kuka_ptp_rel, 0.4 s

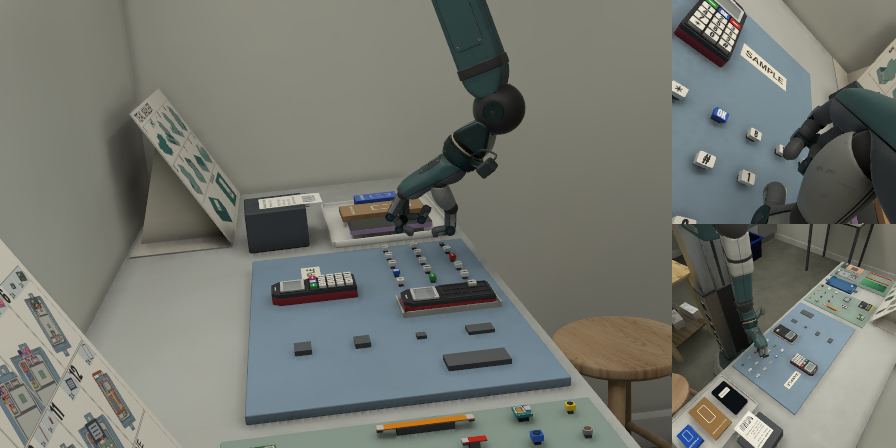R joints 21 89 109 -59 -11, 431 -131 854, 4 -14 -99, 98 -20 7, 14, tips 18 26 106, 18 68 108, 7 43 74. Torso joints 951. Camera 462 1191 1249, 8 -96 -26, -99 -5 -9

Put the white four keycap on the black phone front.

PTP_REL {A1 7.04, A2 1.02, A3 -8.19, A4 8.04, A5 -4.14}
GRIP(14.4)
